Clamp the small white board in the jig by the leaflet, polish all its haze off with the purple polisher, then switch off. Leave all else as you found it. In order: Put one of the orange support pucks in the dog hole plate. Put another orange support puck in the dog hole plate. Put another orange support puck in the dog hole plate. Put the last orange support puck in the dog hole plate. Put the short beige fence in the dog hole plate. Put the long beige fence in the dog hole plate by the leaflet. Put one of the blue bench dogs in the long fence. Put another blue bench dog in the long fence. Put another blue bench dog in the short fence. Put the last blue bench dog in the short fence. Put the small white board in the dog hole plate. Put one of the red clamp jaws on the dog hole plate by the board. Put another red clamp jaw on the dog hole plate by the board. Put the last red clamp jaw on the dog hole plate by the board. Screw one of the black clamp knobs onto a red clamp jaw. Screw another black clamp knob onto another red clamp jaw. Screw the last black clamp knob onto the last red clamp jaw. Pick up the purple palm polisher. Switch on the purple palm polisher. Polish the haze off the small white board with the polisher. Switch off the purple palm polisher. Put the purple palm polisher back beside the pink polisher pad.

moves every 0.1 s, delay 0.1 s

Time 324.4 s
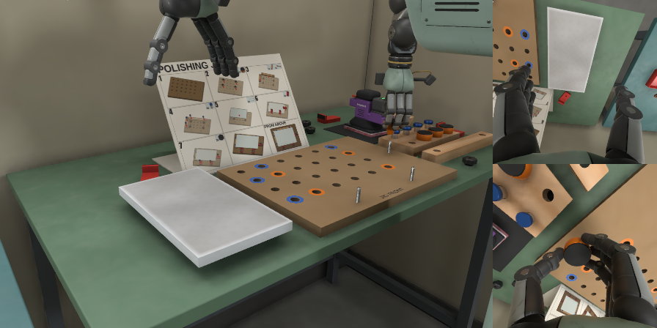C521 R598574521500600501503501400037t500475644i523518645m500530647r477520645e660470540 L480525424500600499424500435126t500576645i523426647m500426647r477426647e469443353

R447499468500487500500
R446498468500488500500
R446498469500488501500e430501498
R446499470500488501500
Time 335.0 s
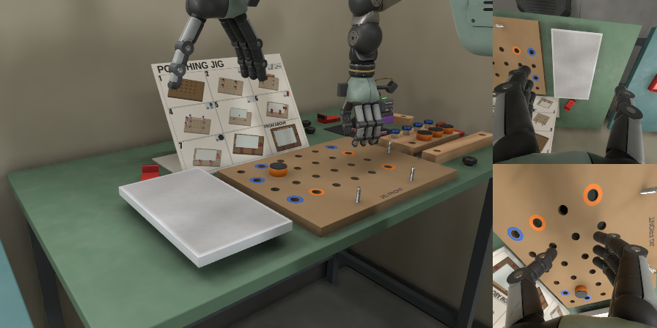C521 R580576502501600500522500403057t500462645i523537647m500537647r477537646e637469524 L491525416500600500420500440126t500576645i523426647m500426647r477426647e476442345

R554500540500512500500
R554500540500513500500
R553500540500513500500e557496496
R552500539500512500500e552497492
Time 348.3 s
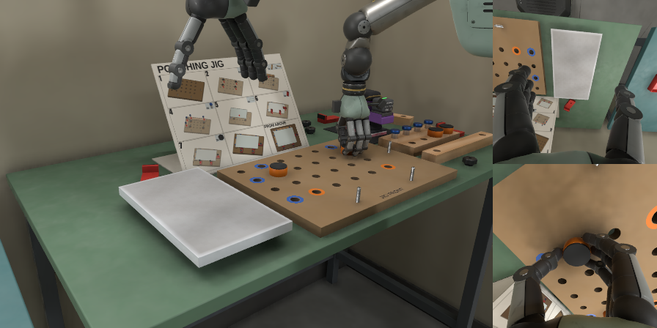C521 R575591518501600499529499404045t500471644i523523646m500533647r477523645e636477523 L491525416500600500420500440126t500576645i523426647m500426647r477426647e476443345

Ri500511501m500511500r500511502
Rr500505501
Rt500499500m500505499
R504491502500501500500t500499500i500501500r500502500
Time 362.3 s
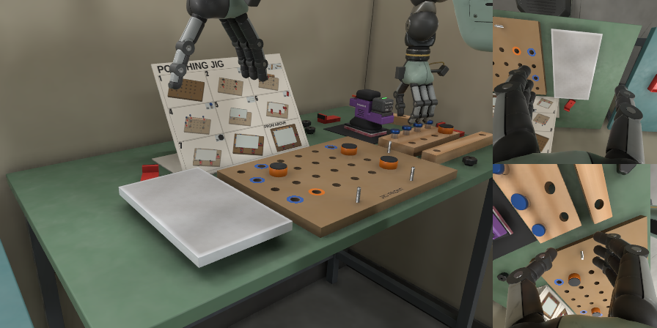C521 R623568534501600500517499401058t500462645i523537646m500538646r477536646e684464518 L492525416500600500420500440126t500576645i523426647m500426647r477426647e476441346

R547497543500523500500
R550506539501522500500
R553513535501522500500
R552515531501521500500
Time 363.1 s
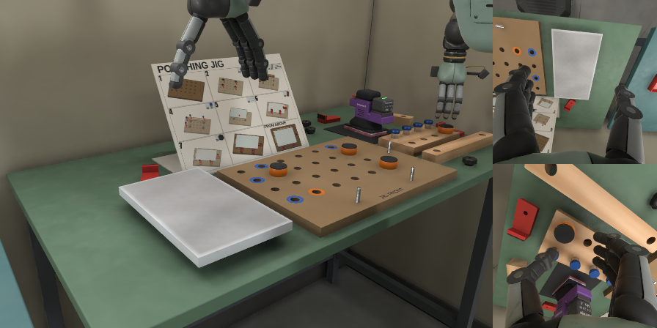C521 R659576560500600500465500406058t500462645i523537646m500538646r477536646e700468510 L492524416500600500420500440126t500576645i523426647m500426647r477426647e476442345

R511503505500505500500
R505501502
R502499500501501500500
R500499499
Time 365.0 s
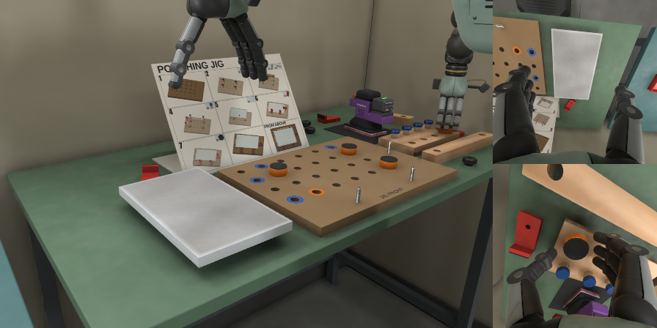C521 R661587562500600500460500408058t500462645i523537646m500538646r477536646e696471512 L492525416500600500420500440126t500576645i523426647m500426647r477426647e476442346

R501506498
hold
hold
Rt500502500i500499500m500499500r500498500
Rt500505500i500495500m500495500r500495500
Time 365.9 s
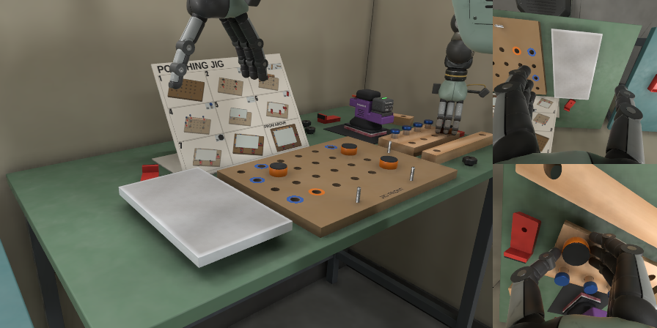C521 R661589562500600500460500408040t500472645i523525646m500529647r477525646e696472512 L492524416500600500420500440126t500576645i523426647m500426647r477426647e476442346

R500499499t500505499i500499500m500498500r500499500
Rt500513496i500497499m500493498r500497499
Rt500521493i500491497m500488497r500491497
Rt500518494
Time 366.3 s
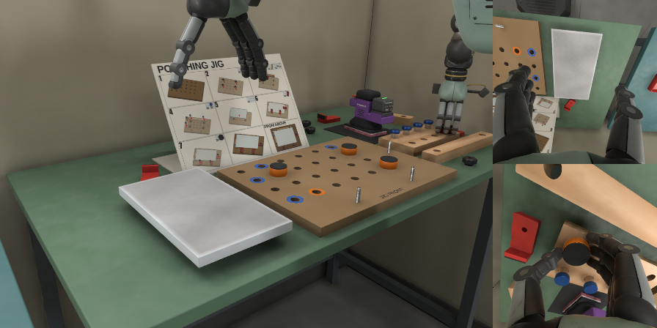C521 R661589562500600500460500408038t500476644i523522645m500531647r477522645e696472512 L492524416500600500420500440126t500576645i523426647m500426647r477426647e476442346

Rt500519494i500491498m500481496r500491498
Rt500518494i500494499m500480495
Rm500479495
Rm500480495
hold
R500496499
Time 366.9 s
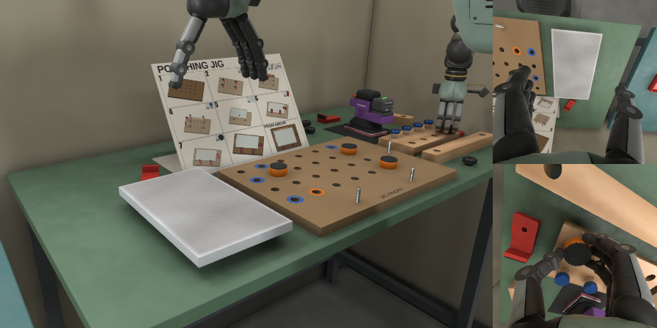C521 R661589562500600500460500408037t500476644i523520645m500531647r477520646e696472512 L492524416500600500420500440126t500576645i523426647m500426647r477426647e476442346

R500481499500498500500
R498466497500495500500
R486465485500490500500
R471473472500484500500
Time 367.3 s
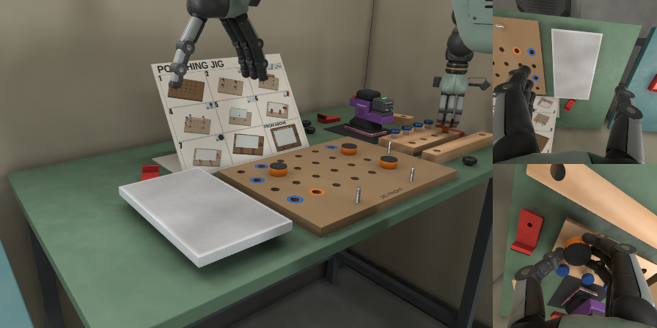C521 R659578560500600500467500405037t500476644i523520645m500531647r477520646e700469510 L492524416500600500420500440126t500576645i523426647m500426647r477426647e476442346

R460485463500482500500e496493503 Le500500502
R455495458500483500500e489494507
R453499457500484500500
R453499457500483500500
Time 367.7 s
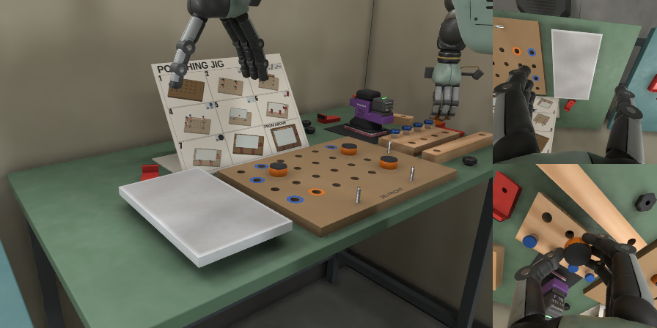C521 R642574545500600500490500401037t500476644i523520645m500531647r477520646e697467512 L492524416500600500420500440126t500576645i523426647m500426647r477426647e476442346

R454499457500483500500
R453499455499483500500e465497517
R453499456499483500500e458497518
R453499458500483500500e455499517
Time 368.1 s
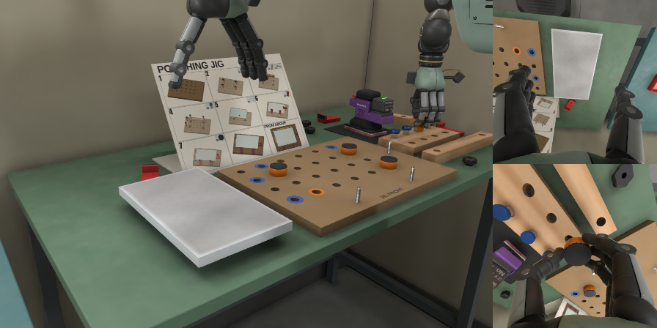C521 R622574526500600500515500401037t500476644i523520645m500531647r477520646e683466519 L492524416500600500420500440126t500576645i523426647m500426647r477426647e476442346

R453500456500483500500e450502516
R454499457500484500500e446501512 Le500497502
R453499456500483501500e440501509
R454500456500483500500e437503505
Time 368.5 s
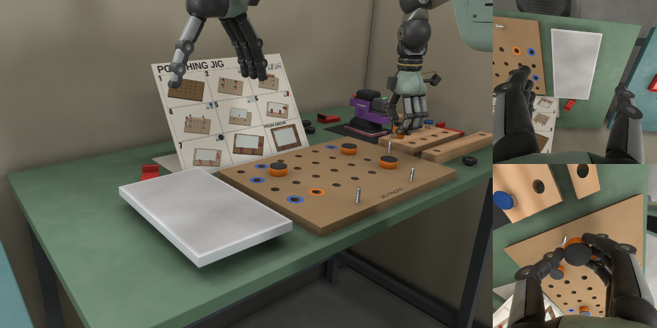C521 R601575508501600500540500408037t500476644i523520645m500531647r477520646e659466525 L492525416500600500420500440126t500576645i523426647m500426647r477426647e476442345

R454499457500484500500e437504501
R454499456499483501500e436503495
R454500456499483501500
R453502457500483500500
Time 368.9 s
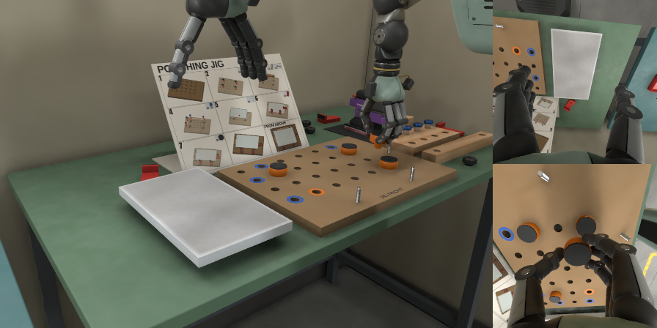C521 R581575489500600500562500421037t500476644i523520645m500531647r477520646e632468523 L491525416500600500420500440126t500576645i523426647m500426647r477426647e476442345

R454504457500483500500
R456507458500484500500
R456510458500484501500
R458512460500484501500e450510468
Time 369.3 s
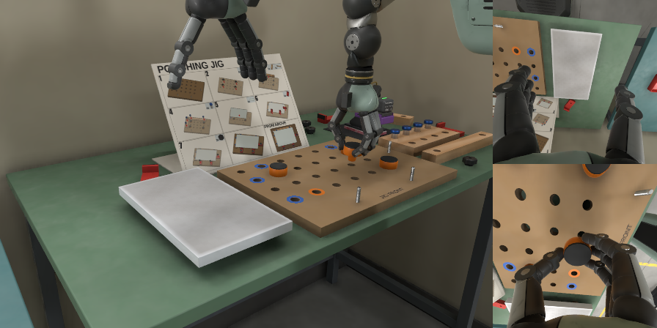C521 R560577471501600500579499439037t500476644i523520645m500531647r477520646e606472512 L491525415500600500420500440126t500576645i523426647m500426647r477426647e476442345

R465510467500486501500e458507469
R472509472499489501500
R480507480499492501500
R486505486500494500500
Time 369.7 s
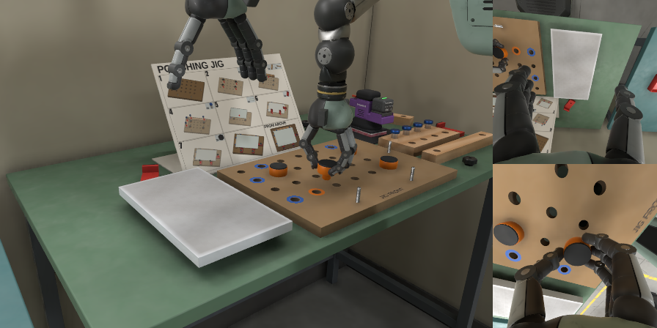C521 R545582457500600500590500456037t500476644i523520645m500531647r477520646e591475501 L491525415500600500420500440126t500576645i523426647m500426647r477426647e476442346

R492502492
R497500496500499501500
R501499499500499501500
hold
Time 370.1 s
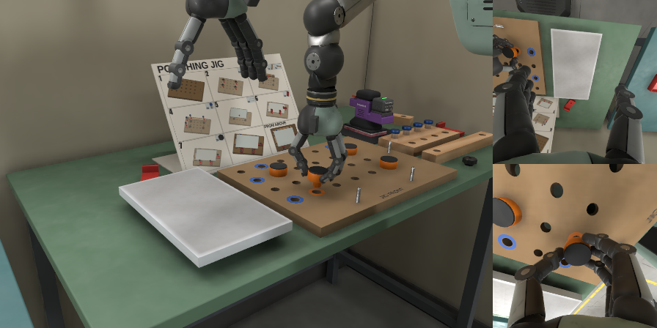C521 R541583454500600500591500460037t500476644i523520645m500531647r477520646e589476498 L491525415500600500420500440126t500576645i523426647m500426647r477426647e476442346

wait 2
Rt500518494m500479494r500494498
hold
R502500500
hold
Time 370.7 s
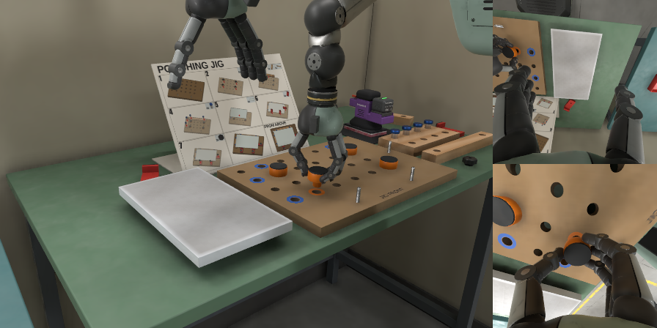C521 R541583454500600500592500460037t500476644i523520645m500531647r477520645e589476498 L491525415500600500420500440126t500576645i523426647m500426647r477426647e476442346

hold
R502499500
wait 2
R501500500
R501502501501500499500
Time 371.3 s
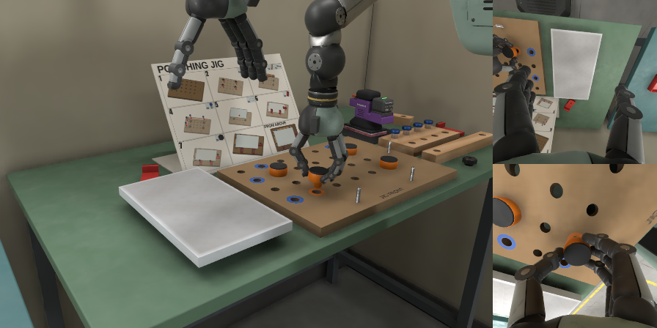C521 R542583454500600500592500460037t500476644i523520645m500531647r477520645e589476498 L491525415500600500420500440126t500576645i523426647m500426647r477426647e476442346

R501504501
R501505500501500499500
R501504500
R501503499
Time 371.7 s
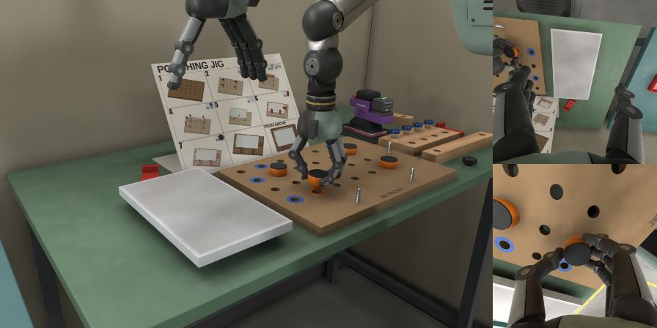C521 R542586455502600501592499460037t500476644i523520645m500531647r477520645e588477497 L491525415500600500420500440126t500576645i523426647m500426647r477426647e476442346

R501502499
R501501499
R501502499
R501503499
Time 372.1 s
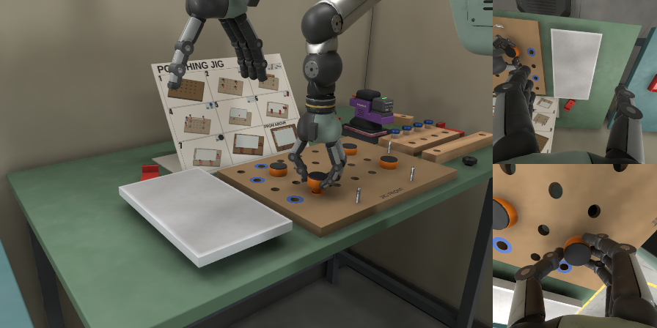C521 R541587454502600501592499460037t500476644i523520645m500531647r477520645e588478496 L491525416500600500420500440126t500576645i523426647m500426647r477426647e476442346

R502503500
R502503500
R502503500
R501504500
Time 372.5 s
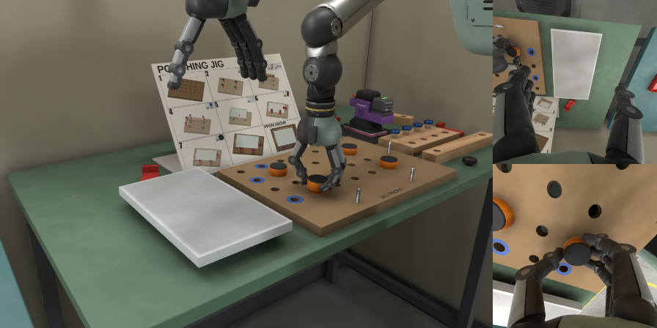C521 R542589454502600501592499460037t500476644i523520645m500531647r477520645e587479496 L491525415500600500420500440126t500576645i523426647m500426647r477426647e476442346

R501504500
R501504500
R501503500
R502503500
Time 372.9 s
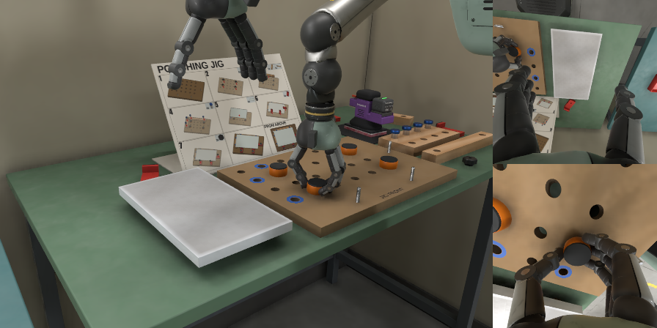C521 R541591454502600501592499460037t500476644i523520645m500531647r477520645e587481496 L491525415500600500420500440126t500576645i523426647m500426647r477426647e476442346

R502502500
R502502500
Rt500518494r500496499
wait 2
R501499500
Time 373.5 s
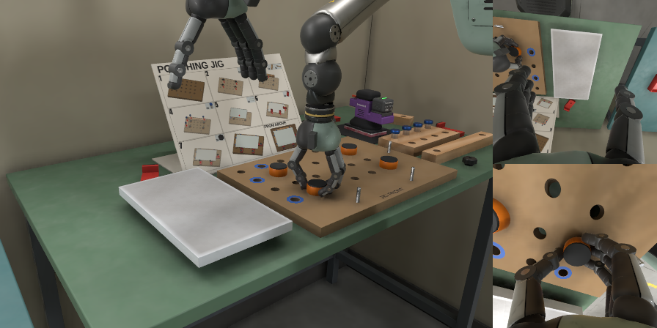C521 R541591454502600501592499460037t500475644i523519645m500530646r477520645e587481496 L491525415500600500420500440126t500576645i523426647m500426647r477426647e476442346

hold
hold
hold
hold
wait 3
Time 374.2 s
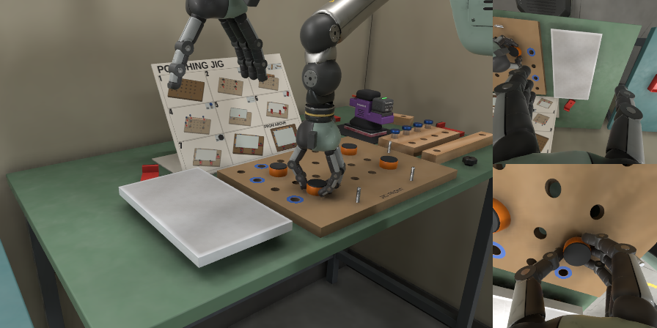C521 R541591454502600501592499460037t500475644i523519645m500530646r477520645e587481496 L491525415500600500420500440126t500576645i523426647m500426647r477426647e476442346

Rt500513496i500497499m500485496r500497499
Rt500504499i500499500m500496499r500499500
Rt500499500i500501500m500501500r500501500
hold
Rt500499500i500501500r500501500
Ri500501500m500501500r500501500
Rt500497500i500504500m500503500r500504500
Rt500492500i500512501m500507500r500511501
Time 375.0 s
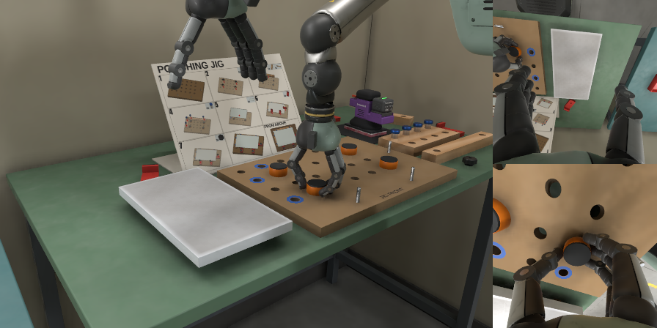C521 R541591454502600501592499460043t500473645i523522645m500533647r477522645e587481496 L491525415500600500420500440126t500576645i523426647m500426647r477426647e476442346

Rt500488500i500515501m500509500r500516501
Rt500491500i500512501m500506500r500512501
Rm500502500r500506500
Rt500498500m500499500r500503500
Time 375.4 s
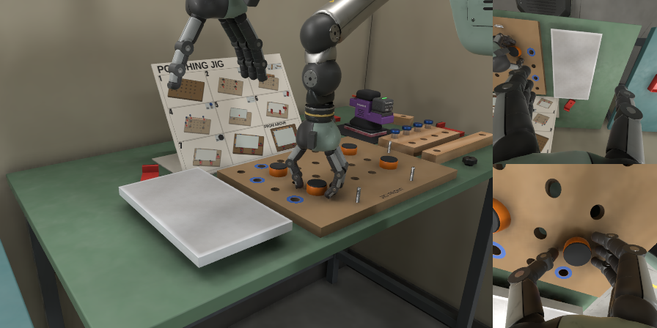C521 R541591454502600501592499460059t500463645i523535646m500540647r477535646e587481496 L491525415500600500420500440126t500576645i523426647m500426647r477426647e476442346

R502495500t500497500i500503500m500501500r500504500
R502480500500503500500t500497500i500503500m500501500
R505468503500506500500t500497500m500501500
R520470516500512500500m500499500
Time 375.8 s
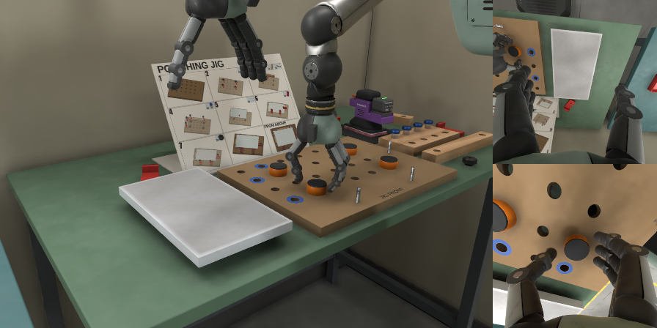C521 R542584455502600501590499456062t500461645i523538646m500540647r477538646e589477498 L491525415500600500420500440126t500576645i523426647m500426647r477426647e476442346

R536478529500517500500
R546489538500519501500
R550496543500519501500
R551500544500519500500e554496531
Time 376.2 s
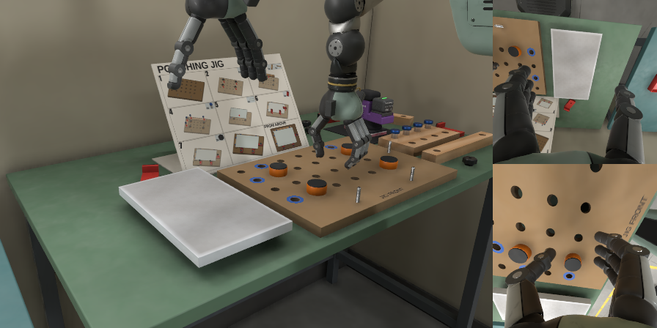C521 R562578472501600501572500431062t500460645i523538646m500540647r477539646e608473514 L492525416500600500420500440126t500576645i523426647m500426647r477426647e476442346

R550500541500518500500e556494526
R551500542500518500500
R551500543500518500500
R550499542500518500500
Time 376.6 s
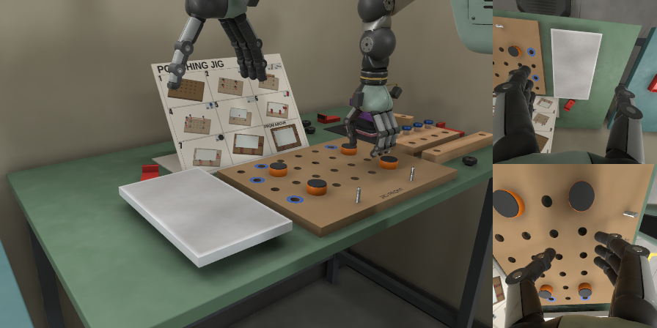C521 R581578488501600501554500416062t500460645i523538646m500540647r477539646e635472523 L491525415500600500420500440126t500576645i523426647m500426647r477426647e476442345

R552499543500519500500
R551500543500519500500e564494501
R551500543500519500500e560494495
R550499542500518500500e559496491
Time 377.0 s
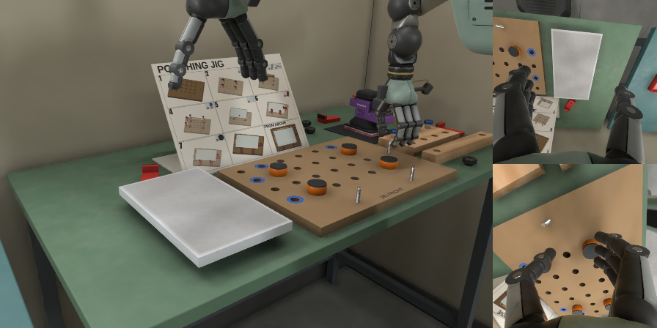C521 R603578507501600500528500404062t500460645i523538646m500540647r477539646e664469524 L492525416500600500420500440126t500576645i523426647m500426647r477426647e476442345

R550499542500518500500e555498487
R551500542500518500500e549498485
R550499542501518500500
R550499542501519500500
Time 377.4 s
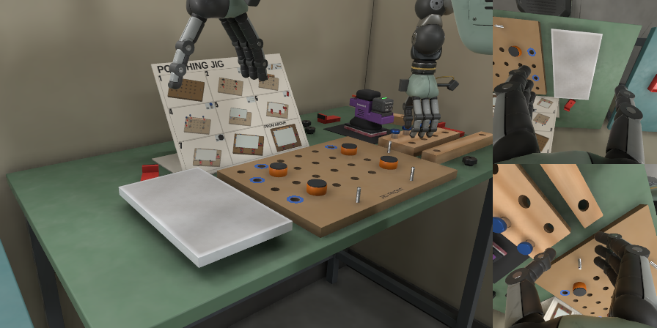C521 R627578528501600500497500400062t500460645i523538646m500540647r477539646e687468517 L492525416500600500420500440126t500576645i523426647m500426647r477426647e476442345

R550499542500519500500
R549500542500518500500
R549500542500518500500
R550500542500519500500
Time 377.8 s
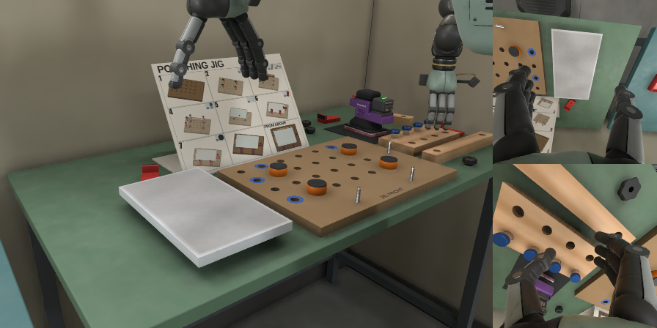C521 R646578545500600499473499404062t500460645i523538646m500540647r477539646e700469510 L492524416500600500420500440126t500576645i523426647m500426647r477426647e476442345

R550501541501519500500
R550502542501519500500e502499500
R548503541500518500500
R547503541501518500500
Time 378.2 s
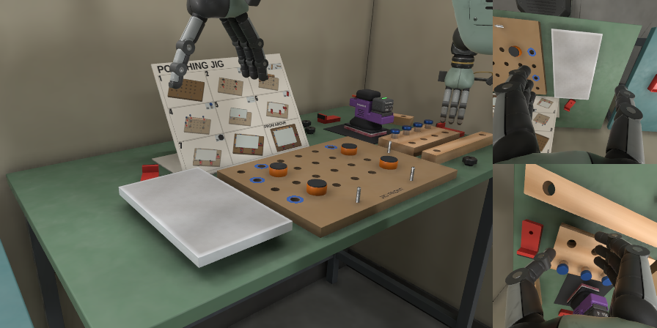C521 R668579563500600499447499415062t500460645i523538646m500540647r477539646e702470509 L492524416500600500420500440126t500576645i523426647m500426647r477426647e476442346

R546505538501517499500
R538503533501515500500
R531502527501512500500
R524501520501509499500
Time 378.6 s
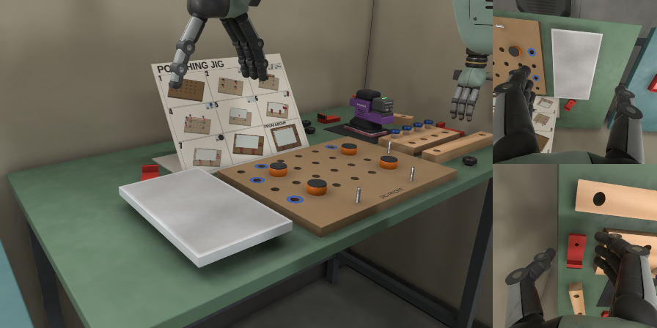C521 R687581579500600500428500430062t500460645i523538646m500540647r477539646e695473513 L492524416500600500420500440126t500576645i523426647m500426647r477426647e476442346

R517501514500507499500
R509500506
R504499502501501500500
hold
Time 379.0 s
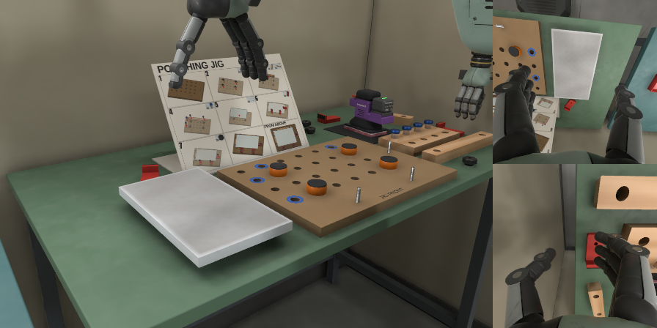C521 R690582583500600500425500434062t500460645i523538646m500540647r477539646e690475515 L492525416500600500420500440126t500576645i523426647m500426647r477426647e476442345

hold
hold
hold
hold
hold
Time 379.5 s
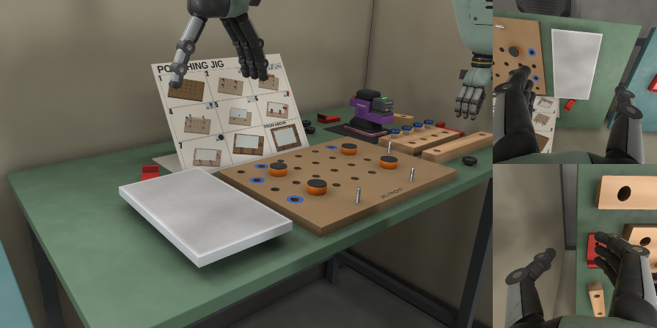C521 R690582583500600500425500434062t500460645i523538646m500540647r477539646e691475515 L492524416500600500420500440126t500576645i523426647m500426647r477426647e476442345

R499498497
R498498497
hold
hold
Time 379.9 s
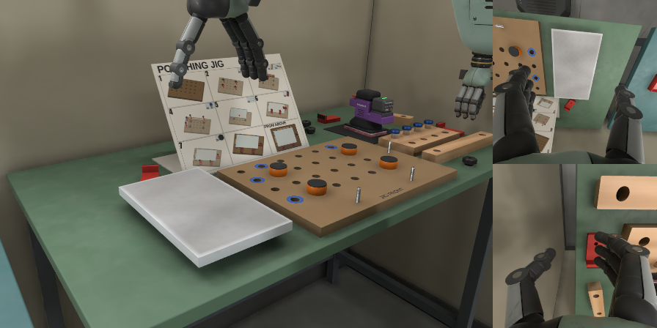C521 R690582582500600500425500434062t500460645i523538646m500540647r477539646e691475515 L492524416500600500420500440126t500576645i523426647m500426647r477426647e476442345

hold
B503500502
B512499508
B524498516
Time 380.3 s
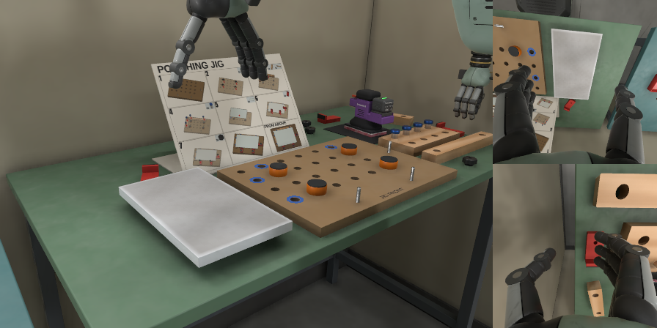C521 R686581585500600501426500433062t500460645i523538646m500540647r477539646e689475518 L491524416500600500421500439126t500576645i523426647m500426647r477426647e476442346

B535498523
B543498529
B548498532
B547498532
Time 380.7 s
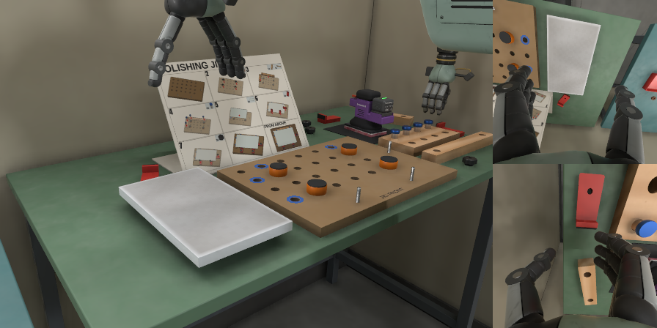C521 R656582608500600500432500426062t500460645i523538646m500540647r477539646e667475538 L476525422500600499426500432126t500576645i523426647m500426647r477426647e470441349

B544498530
B538498526
B527498519
B515499511
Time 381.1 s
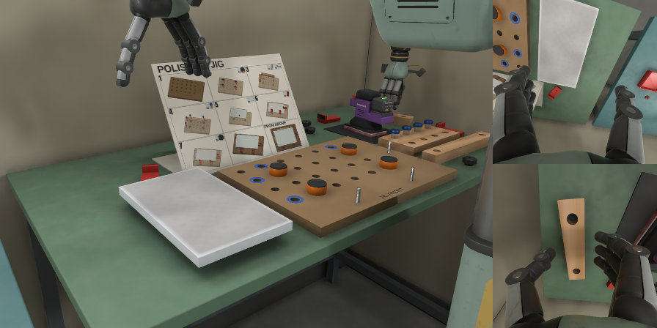C521 R632582622500600500438500422062t500460645i523538646m500540647r477539646e647474555 L466525424500600499431500428126t500576645i523426647m500426647r477426647e464442351

hold
hold
hold
hold
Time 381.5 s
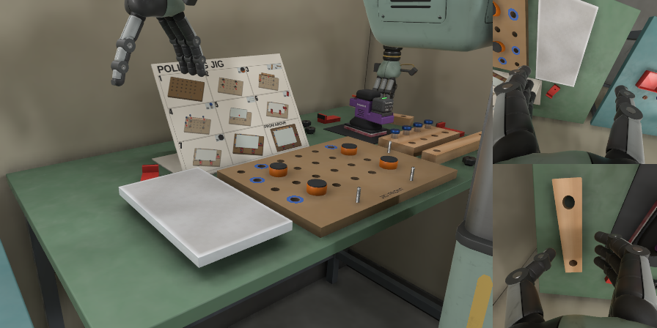C521 R633581622500600500438500422062t500460645i523538646m500540647r477539646e646474556 L467524423500600500431500427126t500576645i523426647m500426647r477426647e464442351

hold
hold
hold
hold
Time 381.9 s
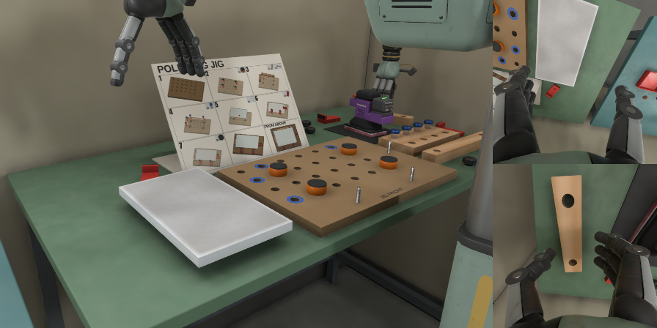C521 R632582622500600500438500422062t500460645i523538646m500540647r477539646e645475556 L466525424500600499431500427126t500576645i523426647m500426647r477426647e464442352

hold
R504509500500501500500
R507520502500503500500
R505524502
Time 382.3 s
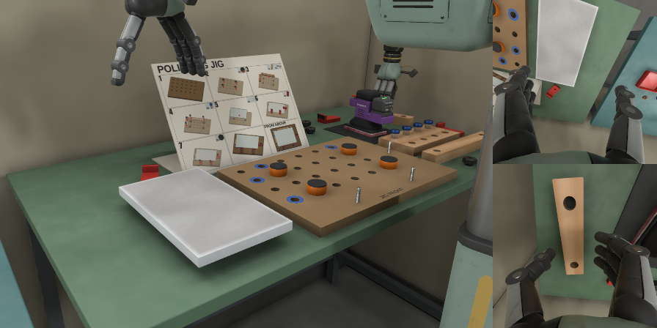C521 R634586623500600500436500423062t500460645i523538646m500540647r477539646e642478557 L467524423500600500431500427126t500576645i523426647m500426647r477426647e464442352

R503522501
R502517499
R501512498501501500500
R500506498
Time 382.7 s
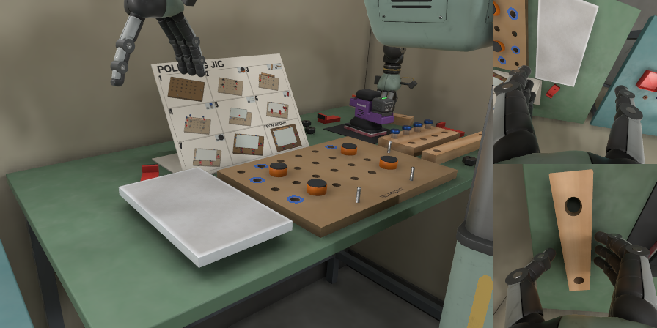C521 R634595623500600500435500424062t500460645i523538646m500540647r477539646e638484557 L466524424500600500431500427126t500576645i523426647m500426647r477426647e464442352

hold
hold
Rt500502500i500498500m500498500r500498500
Rt500505500i500495500m500495500r500495500 L500500499
Rt500509500i500491500m500491500r500491500
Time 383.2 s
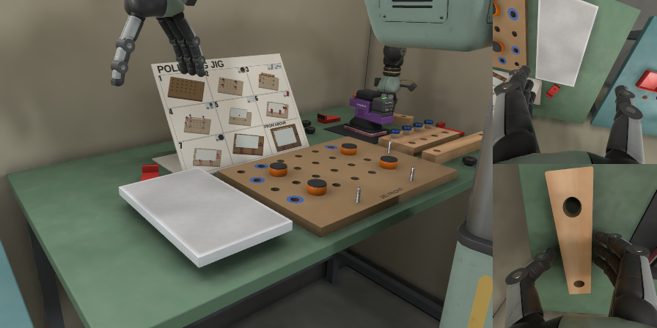C521 R634595623500600500435500424061t500460645i523538646m500539647r477538646e638484557 L466524424500600500431500427126t500576645i523426647m500426647r477426647e464442352

Rt500511500i500489500m500489500r500489500
Rt500512500i500488500m500488500r500488500
Rt500501500i500499500m500499500r500499500
Rt500508498i500498499m500498499r500498499
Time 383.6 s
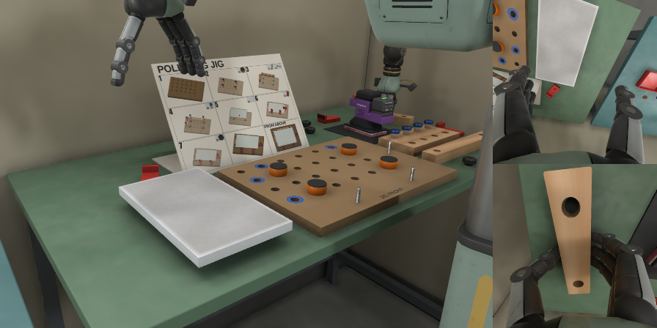C521 R634595623500600500435500424040t500470645i523527647m500528647r477528647e638484557 L466525424500600500431500427126t500576645i523426647m500426647r477426647e464442352

Rt500519494i500493498m500493498r500493498
Rt500527489i500487496m500488496r500488496
Rt500524491m500488497r500487497
Rt500527490i500482496m500483496r500482496
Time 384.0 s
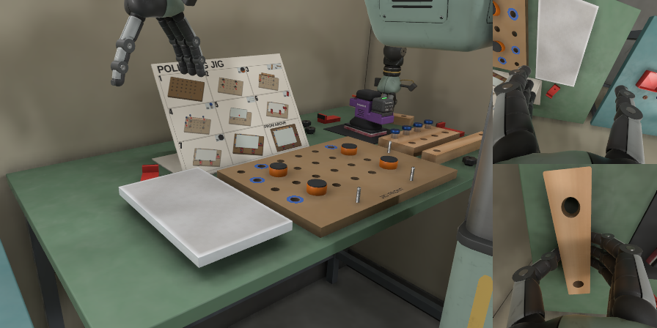C521 R635595623500600500435500424037t500473644i523528646m500528646r477528646e638484557 L466525424500600500431500427126t500576645i523426647m500426647r477426647e464442352

Rt500526490
hold
R500496498500499500500r500483496
R500481498500497500500
R501462499500493500500
R501446499500486500500
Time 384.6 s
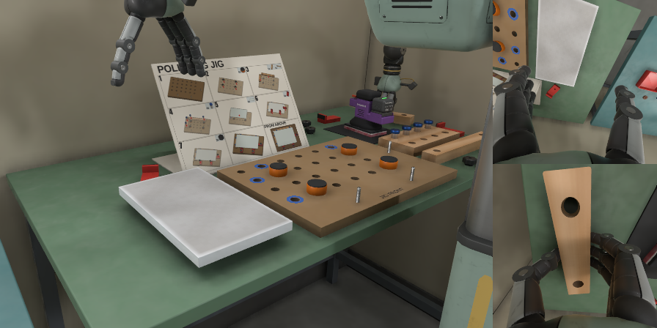C521 R634590623500600500438500422037t500473644i523527647m500527646r477527647e642479557 L466525424500600500431500427126t500576645i523426647m500426647r477426647e464442352

R499436497500479500500
R495435492500474500500
R490439486500472500500
R479452474500470500500
